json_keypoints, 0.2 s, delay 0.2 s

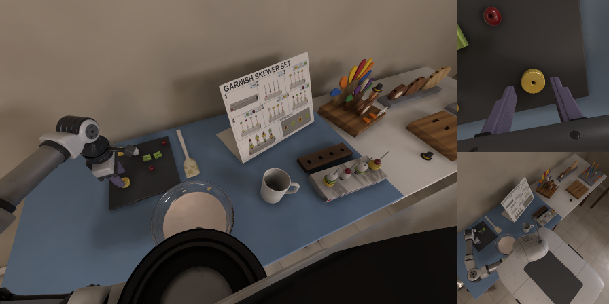R 675 189 55, 0 0 -100, -100 4 0, 46. Base. Head -22 52. Camera 240 -28 605, 57 -23 -79, -38 -93 0
{"arm": {"points": [675.8, 188.7, 174.9, 708.2, 187.6, 54.8, 642.4, 190.5, 55.0]}, "base": [0.0, 0.0, 0.000], "head": [-0.385, 0.908]}

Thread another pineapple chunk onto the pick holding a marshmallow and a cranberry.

{"arm": {"points": [676.3, 187.5, 146.7, 709.1, 187.4, 26.7, 643.4, 190.3, 26.8]}, "base": [0.1, 0.0, 0.000]}
